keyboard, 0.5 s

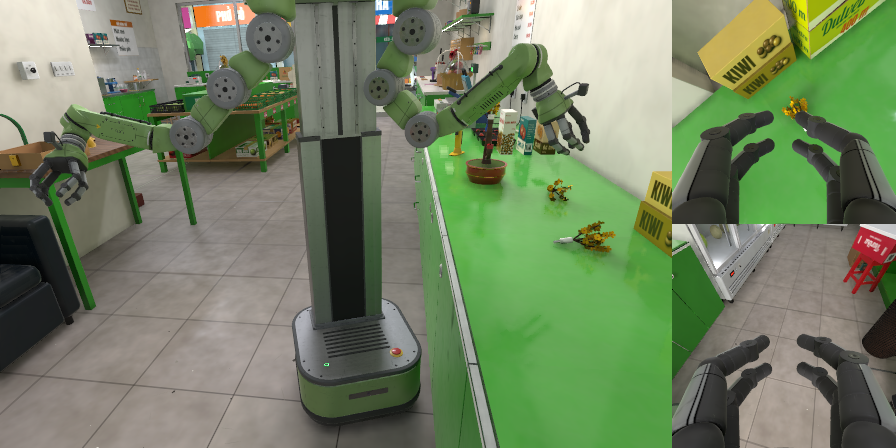R -706 283 908, 4 60 -80, -100 -3 -8, 30, tips 18 -23 147, 18 22 147, -18 23 146, -18 -23 146. L 610 241 1011, 53 82 -20, -68 27 -68, 23, tips 19 20 146, 18 -19 145, -18 -19 145, -18 18 146. Base. Camera 523, -2 39 92, 100 5 0

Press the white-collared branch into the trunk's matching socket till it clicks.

L> d2 f100 s11 i5 q16 j23 z6
